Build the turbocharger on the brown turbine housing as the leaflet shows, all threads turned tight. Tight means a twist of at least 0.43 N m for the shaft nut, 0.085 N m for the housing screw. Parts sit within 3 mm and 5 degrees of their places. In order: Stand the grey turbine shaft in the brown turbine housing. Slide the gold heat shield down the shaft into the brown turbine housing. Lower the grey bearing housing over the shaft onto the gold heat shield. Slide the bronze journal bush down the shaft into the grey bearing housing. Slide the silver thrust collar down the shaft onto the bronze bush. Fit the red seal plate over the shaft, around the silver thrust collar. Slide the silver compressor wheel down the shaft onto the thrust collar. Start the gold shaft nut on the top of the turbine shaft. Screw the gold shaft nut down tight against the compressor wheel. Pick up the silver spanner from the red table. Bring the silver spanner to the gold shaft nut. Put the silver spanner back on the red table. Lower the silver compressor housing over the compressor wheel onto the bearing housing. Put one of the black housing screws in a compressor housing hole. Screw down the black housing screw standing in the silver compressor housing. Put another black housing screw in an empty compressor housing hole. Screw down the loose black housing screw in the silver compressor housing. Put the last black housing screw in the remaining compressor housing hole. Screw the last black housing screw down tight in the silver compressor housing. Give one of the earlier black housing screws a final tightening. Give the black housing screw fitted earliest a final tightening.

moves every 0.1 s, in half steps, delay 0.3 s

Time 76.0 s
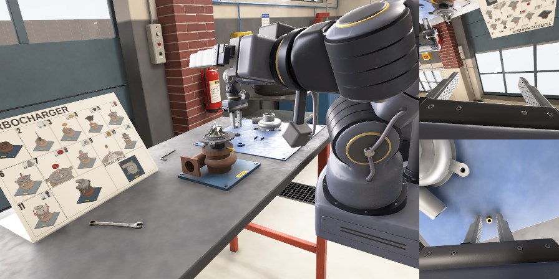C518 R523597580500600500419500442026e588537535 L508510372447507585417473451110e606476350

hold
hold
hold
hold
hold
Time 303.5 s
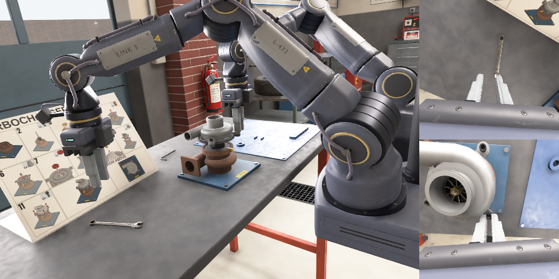C518 R518567468500600500563500578008e585488505 L437566396500600501521499598022e512487407

R503500508500390500500
R503500508500388500500
R501498507500388500500
R500498506500388500500
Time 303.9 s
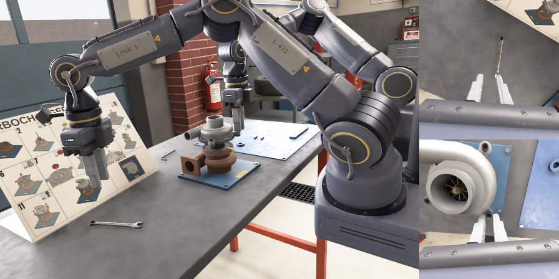C518 R518567469500600500529500596013e584491509 L437566396500600501521499598022e512487407

R498498506499384502500
R500500504499394502500
R501500503500428500500
hold
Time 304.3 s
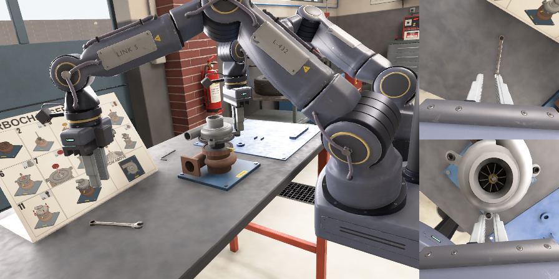C518 R518567470500600500452500588013e583497513 L437566396500600501521499598022e512487407

hold
hold
R503498499500506500487
R503498499500516500500
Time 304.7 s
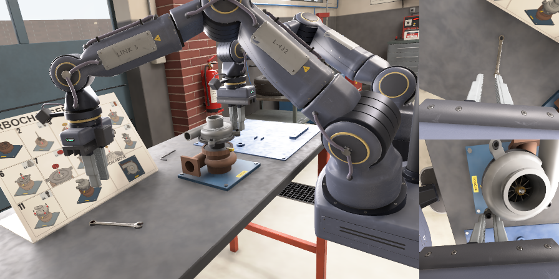C518 R518567470500600500420500561013e582499515 L437566396500600501521499598022e512487407

R505498498500550500500
R506498496502584501500
R506498496502604501500e506478485
R504498495500608500500
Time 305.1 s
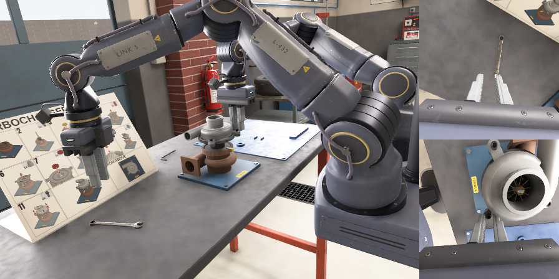C518 R518567470501600500426501567009e582498514 L437566396500600501521499598022e512487407

R504498495499610502500
R502498494500610500500
R502498494500610500500
R502498496500602500510
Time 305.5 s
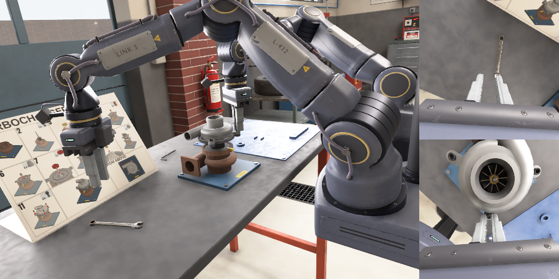C518 R518567469500600500487500599008e583493510 L437566396500600501521499598022e512487407

R501498498500562500505
R503498499500512500500
R504498502500458500500
R505498504500420500500
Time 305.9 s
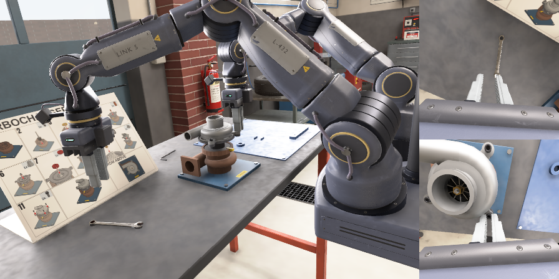C518 R518567468500600500556500583008e584488506 L437566396500600501521499598022e512487407

R504500506500402500500
R504498506499398502500
R502498505499398502500
R502498505502398501500
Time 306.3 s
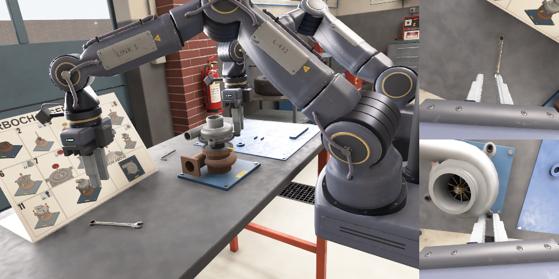C518 R518567469501600500525500597013e584491509 L437566396500600501521499598022e512487407

R500500504502400501500
R500500504500406500487
R501498503498442499500
R502498501500490500500
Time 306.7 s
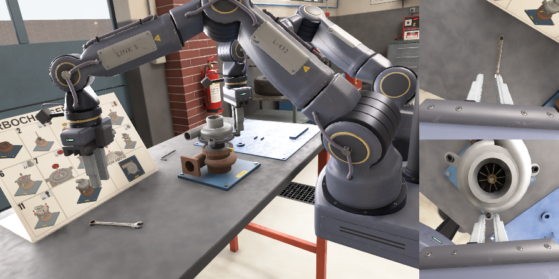C518 R518566470500600500455500590013e583496513 L437566396500600501521499598022e512487407

R503498497500542500500e502496496
R506498496500580500500
R504498495500598500500
R504500495500600500500
